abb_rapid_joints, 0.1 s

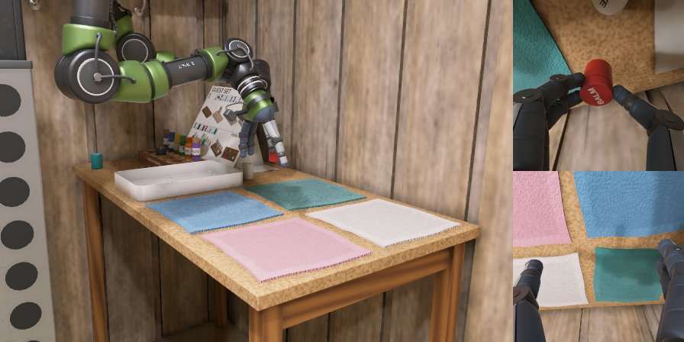R joints -2 -16 118 -40 -93 -90, 399 -281 948, 17 0 -98, 0 100 0, 126, tips 0 -75 146, 12 74 147, -12 74 147. L joints -28 26 60 -42 -74 -78, 645 5 905, 23 -13 -96, 49 87 0, 29, tips 0 23 145, 12 -23 147, -12 -24 147. Torso joints 763. Base. Camera -261 -1185 1167, 56 80 -22, 82 -58 1
T_ROB_R: MoveAbsJ [-2.3,-15.6,117.8,-40.4,-92.9,-89.7], vmax, fine, tool0;
T_ROB_R: g_MoveTo 126.1;
T_ROB_R: Set_thumb [0.0,-74.9,145.6];
T_ROB_R: Set_index [11.5,73.6,146.7];
T_ROB_R: Set_middle [-11.5,73.7,146.7];
T_ROB_L: MoveAbsJ [-27.6,26.1,59.7,-41.5,-74.1,-78.2], vmax, fine, tool0;
T_ROB_L: g_MoveTo 28.9;
T_ROB_L: Set_thumb [0.0,22.8,145.0];
T_ROB_L: Set_index [11.5,-22.9,146.7];
T_ROB_L: Set_middle [-11.5,-23.6,146.9];
Set_torso [763.0];
Set_base [0.0,0.0,0.0];

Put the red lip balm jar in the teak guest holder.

T_ROB_L: MoveAbsJ [-30.0,17.9,75.1,-40.9,-81.5,-80.9], vmax, fine, tool0;
T_ROB_L: g_MoveTo 14.2;
T_ROB_L: Set_thumb [0.0,11.0,140.9];
T_ROB_L: Set_index [11.5,-12.0,143.7];
T_ROB_L: Set_middle [-11.5,-11.7,143.8];
Set_base [0.1,0.0,0.0];
